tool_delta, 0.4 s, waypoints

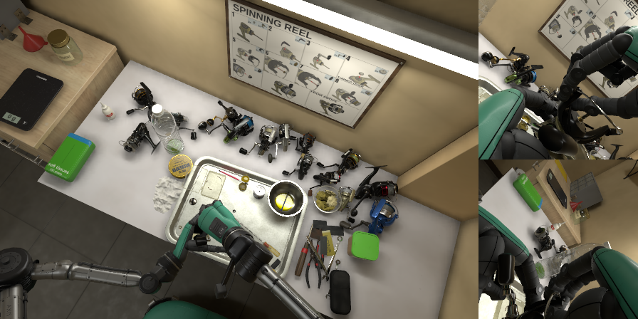R -62 815 158, 2 90 44, -85 -22 48, 2, tips 16 38 124, 25 57 125, 6 54 125, -10 43 56, -22 42 51. L -49 865 127, 97 16 17, 17 2 -99, 85, tips 16 6 125, 24 -91 126, 6 -97 126, -10 -43 56, -22 -42 51. Base. Camera 1039, 0 93 36, 100 0 0

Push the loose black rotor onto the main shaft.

R500500500500500500506t500497500i500502500m500503500r500500500l500500500 L501500500500500500485t501467502i500516500m501516500r500501500l500500500
